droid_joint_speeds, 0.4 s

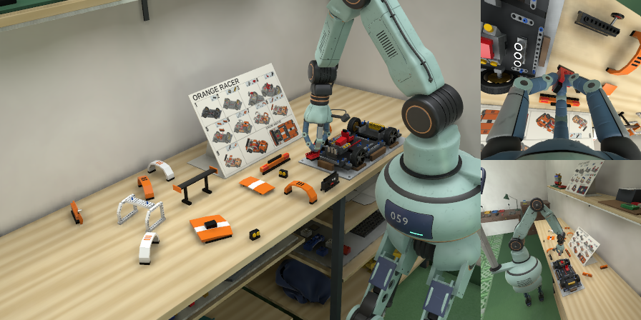R joints 98 30 125 31 32 -114, -49 -394 92, 13 1 -99, 97 -20 13, 2, tips 0 -13 146, 5 4 145, -5 4 146. Torso joints 261. Base. Camera 1341 630 928, -63 -63 -45, -68 73 -5

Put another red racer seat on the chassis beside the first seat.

[0.19, -0.20, 0.01, -0.37, 0.13, 1.52, 0.88, 0.000, 0.000, 0.000, 0.000, 0.000, 0.000, 0.000, 0.000, 0.000, 0.000, 0.000, 0.000, 0.000]
